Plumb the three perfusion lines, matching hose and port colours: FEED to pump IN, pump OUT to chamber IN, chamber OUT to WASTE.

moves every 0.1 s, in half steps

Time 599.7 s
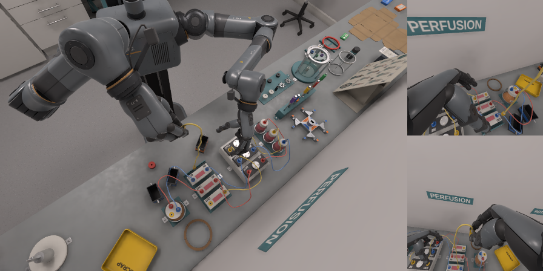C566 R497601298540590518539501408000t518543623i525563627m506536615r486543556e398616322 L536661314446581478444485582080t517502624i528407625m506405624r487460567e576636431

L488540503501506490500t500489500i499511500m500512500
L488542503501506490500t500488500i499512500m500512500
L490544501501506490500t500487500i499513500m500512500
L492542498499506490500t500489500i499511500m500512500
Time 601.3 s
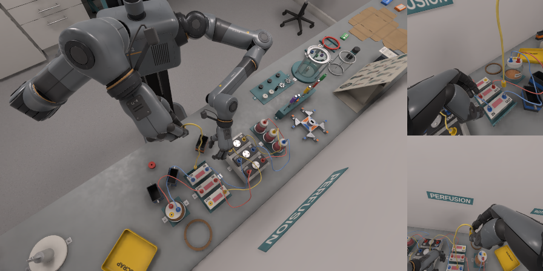C566 R497601298540590518539501408000t518543623i525563627m506536615r486542556e398616322 L527697317468594486458499591032t517477624i526429624m506429624r487460567e575650427

L487526517500504494500
L489518513500504496500
L493512510
hold
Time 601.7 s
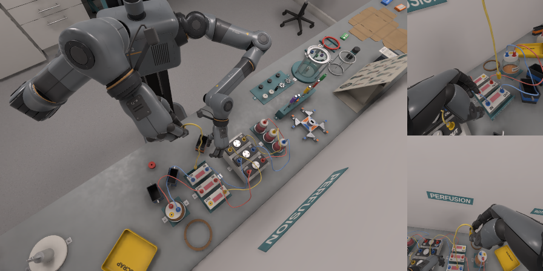C566 R497601298540590518539501408000t518543623i525563627m506536615r486543556e398616322 L525702320471595487461500592032t517477624i526429624m506429624r487460567e575652429

hold
L500500500
Rt508539475
L498500498
L495500488500506502500
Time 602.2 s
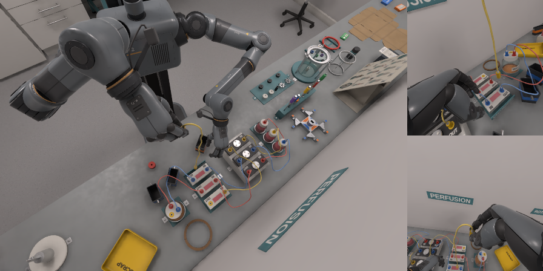C566 R497601298540590518539501408000t517543623i525563627m506536615r486543556e398616322 L525702320471595487461500592032t517477624i526429624m506429624r487460567e574653428

L490502471498512504500
L481502449494520506500
L474502432492524508500
L468502430492524508500
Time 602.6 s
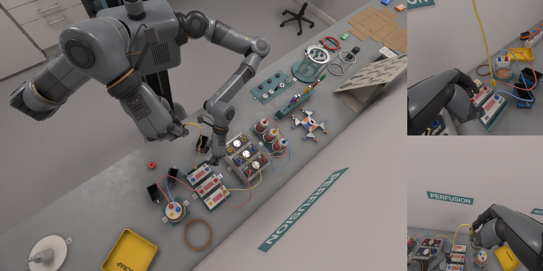C566 R497601298540590518539501408000t517543623i525563627m506536615r486543556e398616322 L521702310465593488474502596032t517477624i526429624m506429624r487460567e573656421

L466502440494522506500
L464498462496514504500e486504459
L465496482e491502475
L474496494
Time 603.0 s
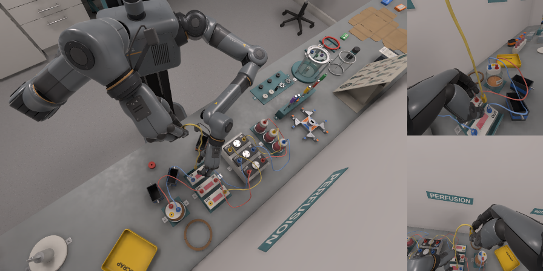C566 R497601297540590518539501408000t517543623i525563627m506536615r486543556e398616322 L513702300461592490484504599032t517477624i526429624m506429624r487460567e569657411

L484500499
L492498498
hold
hold
